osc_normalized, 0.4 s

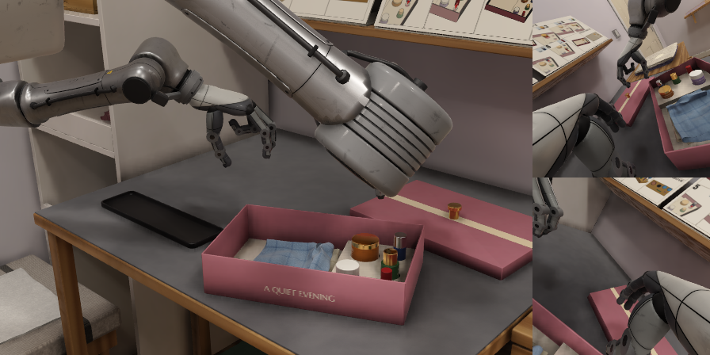R 610 -244 140, 14 7 -99, 87 47 16, 59, tips 12 13 134, 26 89 135, 7 89 135, -11 44 71. L 523 -5 152, 17 -17 -97, -68 69 -24, 58, tips 12 -14 134, 25 -88 136, 7 -88 135, -11 -44 71. Base. Camera -328 -889 595, 66 65 -37, 69 -72 -3

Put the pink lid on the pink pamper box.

[0.107, -0.002, 0.020, 0.025, 0.003, -0.194, -0.14, 0.000, 0.000, 0.000, 0.000, 0.000, 0.000, 0.000, 0.000, 0.000, 0.000, 0.000, 0.000, 0.001, 0.002, 0.000, 0.000, 0.000, 0.000, -0.13, 0.000, 0.000, 0.000, 0.000, 0.000, 0.000, 0.000, 0.000, 0.000, 0.000, 0.000, 0.000, 0.000, 0.000, 0.000]
